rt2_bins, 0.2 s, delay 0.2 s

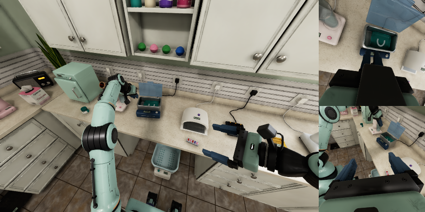R 256 -103 357, 34 82 -46, 94 -28 19, 94. L 540 354 214, 52 -9 -85, 18 -96 21, 13. Camera 33 23 707, 67 20 -71, 29 -96 0

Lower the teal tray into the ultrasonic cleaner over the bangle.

1 128 128 128 128 128 128 0 128 128 128 128 128 128 220
